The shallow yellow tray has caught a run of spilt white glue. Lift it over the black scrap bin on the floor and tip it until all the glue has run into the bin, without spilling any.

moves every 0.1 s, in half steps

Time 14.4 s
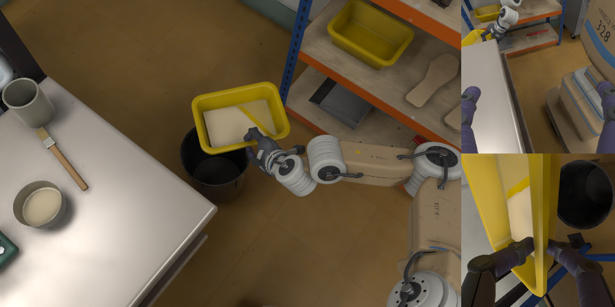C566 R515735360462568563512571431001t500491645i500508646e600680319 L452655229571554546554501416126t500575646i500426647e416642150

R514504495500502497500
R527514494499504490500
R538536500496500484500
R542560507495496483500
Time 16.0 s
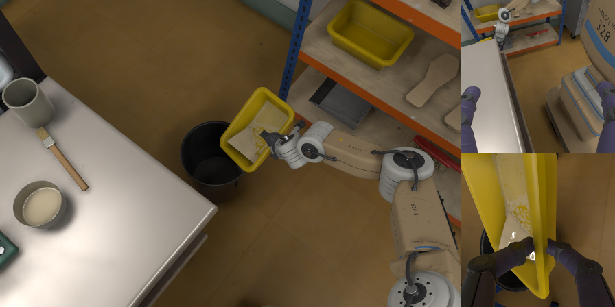C566 R534771379487586549577540450001t500491645i500508646e589686319 L452655229571554546554501416126t500575646i500426647e416642150

R486464529508472473500
R485466528509472475500
R484468523509474475500t500522487i500469481
R481468521509474475500
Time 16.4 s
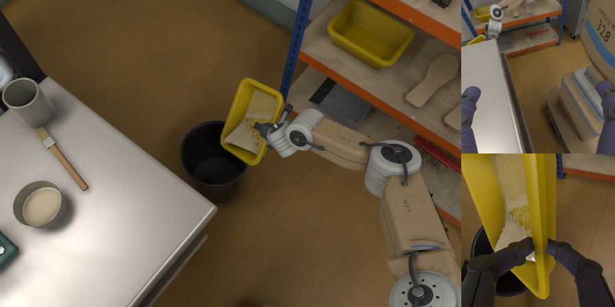C566 R531765385494585552592526469000t500491645i500508646e582684322 L452655230571554546554501416126t500575646i500426647e416642150

R477468516512474475500
R477470513514474474500
R477472510515476475500
R476474506515476475500
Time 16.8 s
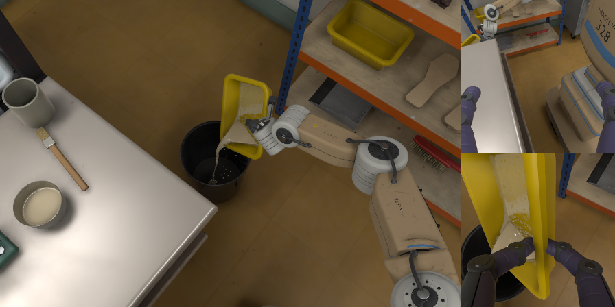C566 R526760388499581559599510488000t500491645i500508646e575682323 L452655229571554546554501416126t500575646i500426647e416642150

R472476502518476475500
R472476499518476475500
R472478496521476475500
R471480492521478475500
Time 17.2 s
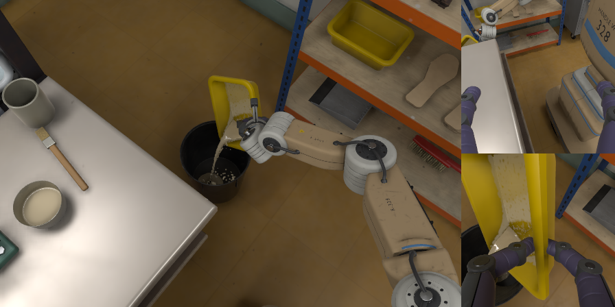C566 R520756388502572569599491506000t500491645i500508646e570681323 L452655229571554546554501416126t500575646i500426647e416642150

R472482488522480477500
R472484485522480477500
R472484482524480475500
R471484478525480477500
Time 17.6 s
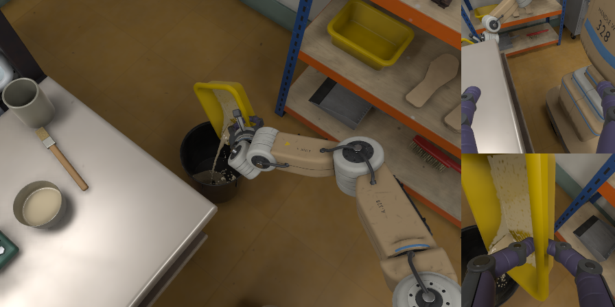C566 R514753386503560580594472517000t500491645i500508646e565682322 L452655229571554546554501416126t500575646i500426647e416642150

R473484474525480477500
R473486471526478478500
R476486468526480478500
R477488467526482481500e461496493
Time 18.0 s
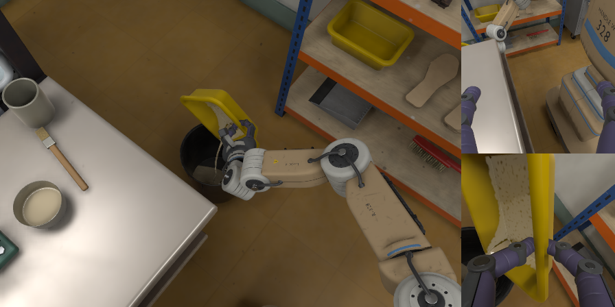C566 R508750380499545589585454524000t500492645i500507646e561682321 L452655229571554546554501416126t500575646i500426647e416642150

R481490468525484482500e461496490
R485490473522486485500e466500490
R492494477517490489500
R495496483513494493500
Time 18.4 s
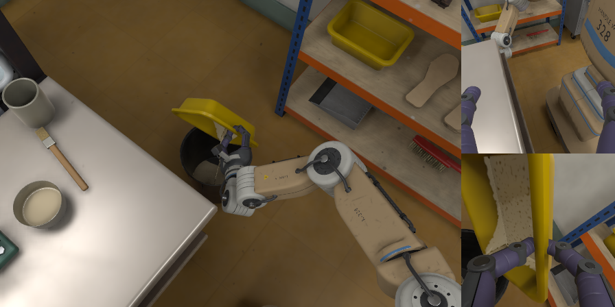C566 R505749375494532595578442524000t500492645i500507645e555681320 L452655229571554546554501416126t500575646i500426647e416642150

R496496490
hold
hold
R501496499500498500500
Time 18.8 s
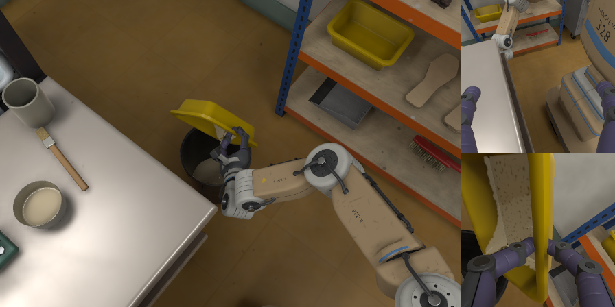C566 R505749375494531595577441524000t500492645i500507645e553682319 L452655229571554546554501416126t500575646i500426647e416642150

hold
hold
hold
hold
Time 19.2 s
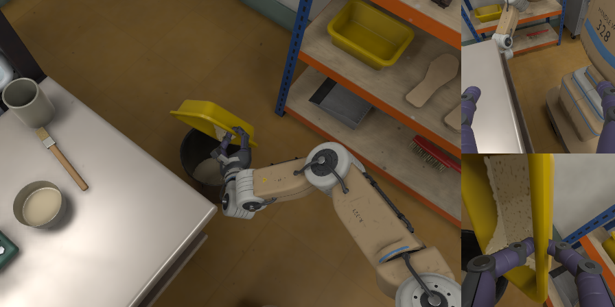C566 R505749375493531595577441524000t500492645i500507645e554681320 L452655229571554546554501416126t500575646i500426647e416642150

hold
hold
hold
hold
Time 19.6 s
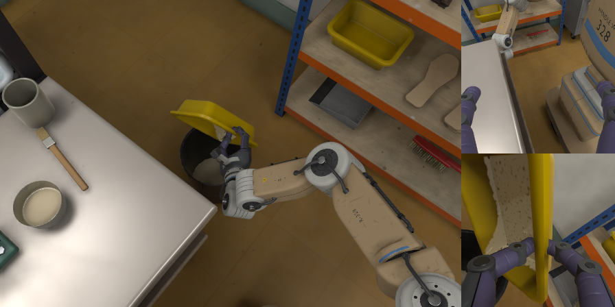C566 R505749375493531595577441524000t500492645i500507645e554681320 L452655229571554546554501416126t500575646i500426647e416642150

hold
hold
hold
hold
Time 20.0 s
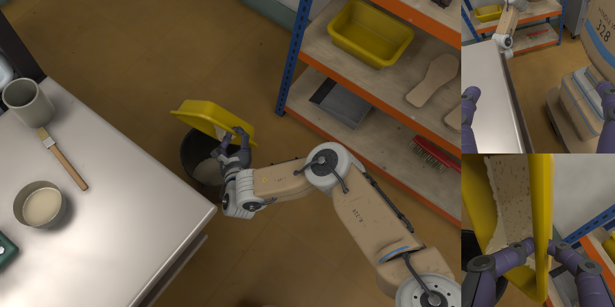C566 R505749375493531595577441524000t500492645i500507645e554681320 L452655229571554546554501416126t500575646i500426647e416642150

hold
hold
hold
hold
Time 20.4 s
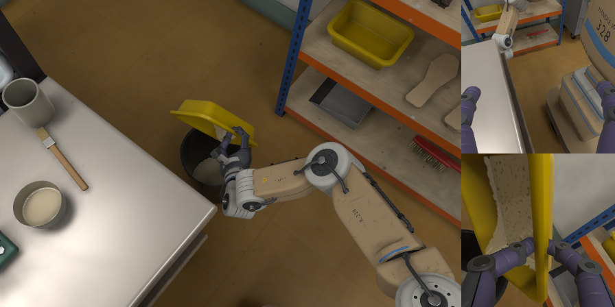C566 R505749375493531595577441524000t500492645i500507645e554681320 L452655229571554546554501416126t500575646i500426647e416642150

hold
hold
hold
hold
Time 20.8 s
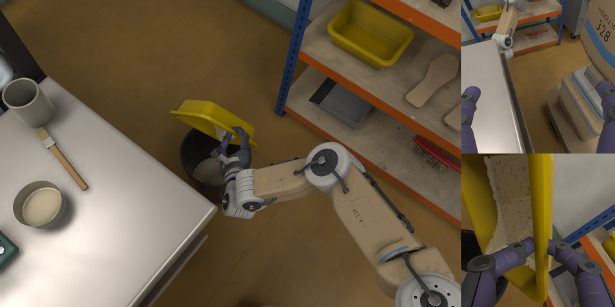C566 R505749375493531595577441524000t500492645i500507645e554681320 L452655229571554546554501416126t500575646i500426647e416642150

hold
hold
hold
hold
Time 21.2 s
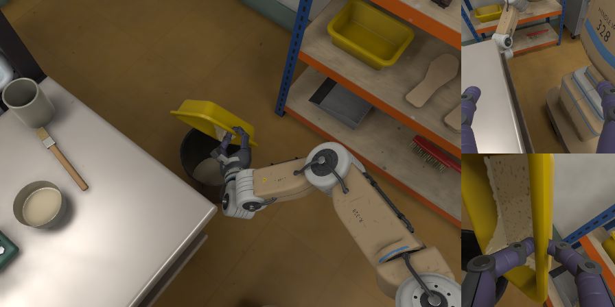C566 R505749375493531595577441524000t500492645i500507645e554681320 L452655229571554546554501416126t500575646i500426647e416642150

hold
hold
hold
hold
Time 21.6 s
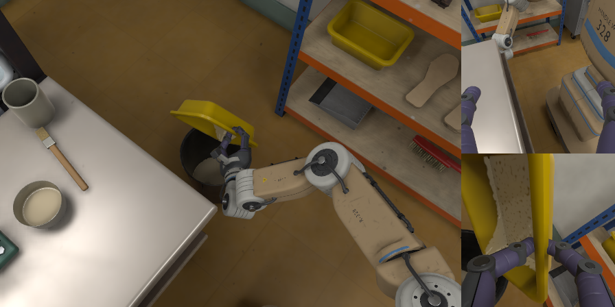C566 R505749375493531595577441524000t500492645i500507645e554681320 L452655229571554546554501416126t500575646i500426647e416642150

hold
hold
hold
R503498500
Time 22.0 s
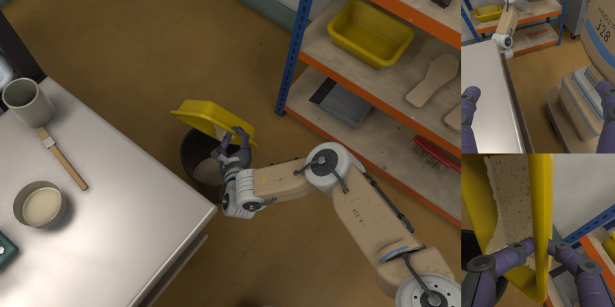C566 R505749375493531595577441524000t500492645i500507645e554681320 L452655229571554546554501416126t500575646i500426647e416642150

hold
R503496500
hold
hold
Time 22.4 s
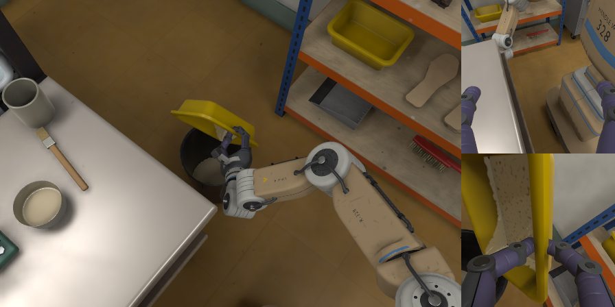C566 R505749375493531595577441524000t500492645i500507645e554681320 L452655229571554546554501416126t500575646i500426647e416642150

hold
hold
hold
hold
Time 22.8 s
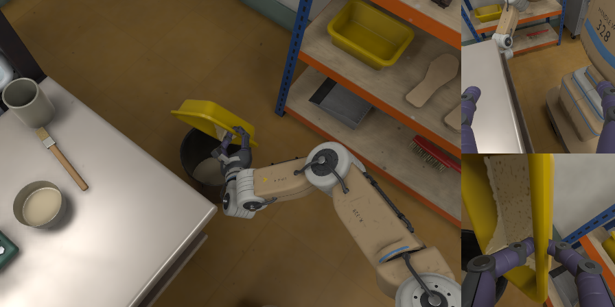C566 R505749375493531595577441524000t500492645i500507645e554681320 L452655229571554546554501416126t500575646i500426647e416642150

hold
hold
hold
hold
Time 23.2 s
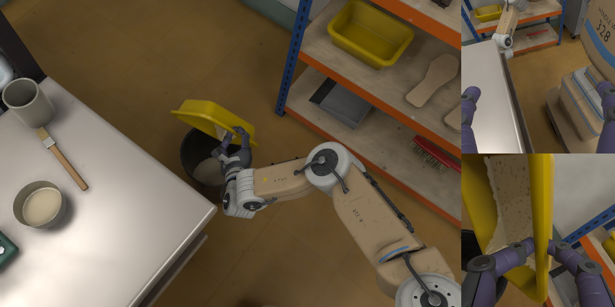C566 R505749375493531595577441524000t500492645i500507645e554681320 L452655229571554546554501416126t500575646i500426647e416642150

hold
hold
hold
hold
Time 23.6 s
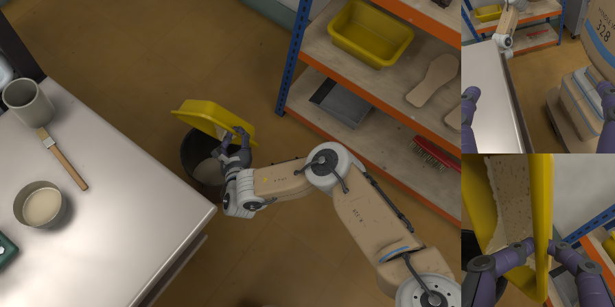C566 R505749375493531595577441524000t500492645i500507645e554681320 L452655229571554546554501416126t500575646i500426647e416642150

hold
hold
hold
hold
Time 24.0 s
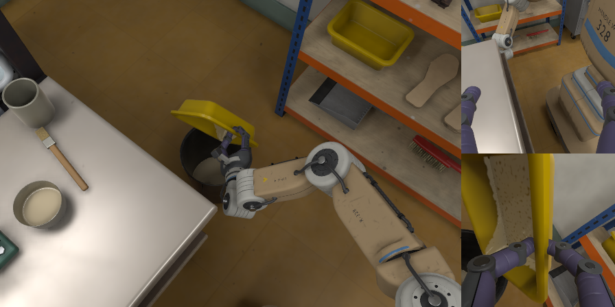C566 R505749375493531595577441524000t500492645i500507645e554681320 L452655229571554546554501416126t500575646i500426647e416642150

hold
hold
hold
hold
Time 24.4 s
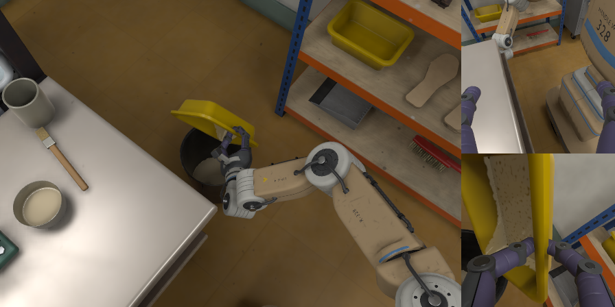C566 R505749375493531595577441524000t500492645i500507645e554681320 L452655229571554546554501416126t500575646i500426647e416642150

hold
hold
hold
hold
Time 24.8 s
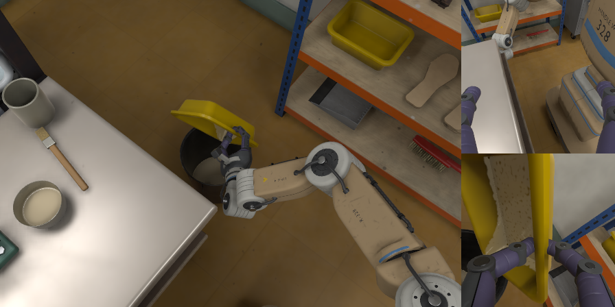C566 R505749375493531595577441524000t500492645i500507645e554681320 L452655229571554546554501416126t500575646i500426647e416642150

hold
hold
hold
hold
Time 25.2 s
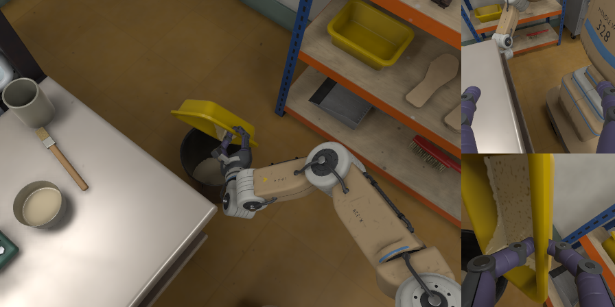C566 R505749375493531595577441524000t500492645i500507645e554681320 L452655229571554546554501416126t500575646i500426647e416642150

hold
hold
hold
hold
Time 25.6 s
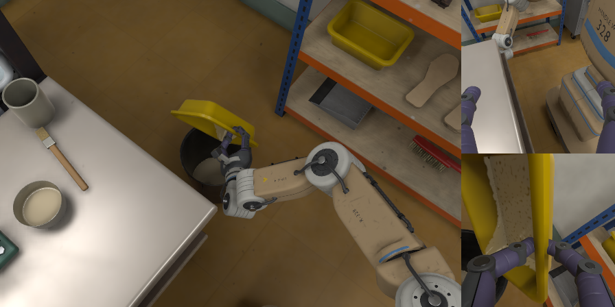C566 R505749375493531595577441524000t500492645i500507645e554681320 L452655229571554546554501416126t500575646i500426647e416642150

Ri500471482
hold
hold
hold
